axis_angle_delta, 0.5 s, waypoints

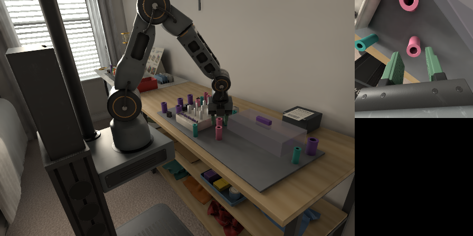R 412 -113 105, 14 16 -98, 74 -67 -1, 41. Base. Camera -175 -673 510, 50 75 -43, 81 -59 -8

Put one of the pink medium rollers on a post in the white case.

position: 0.3 0.3 -1.4; rotation: -0.76 0.64 -0.12 12.3
